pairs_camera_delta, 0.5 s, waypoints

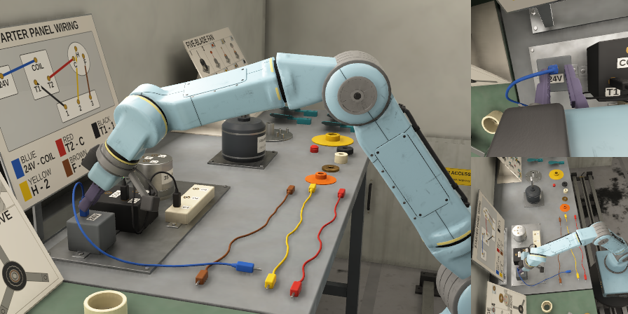R -251 77 1093, -57 74 36, 23 -28 93, 22. Base. Camera 481, 0 -96 -29

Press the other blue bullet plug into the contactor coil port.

position x=+25 y=-81 z=-34 rotation rx=-0.9 ry=+1.3 rz=-4.2 | base forward=+0 left=+0 turn_left=+0.0
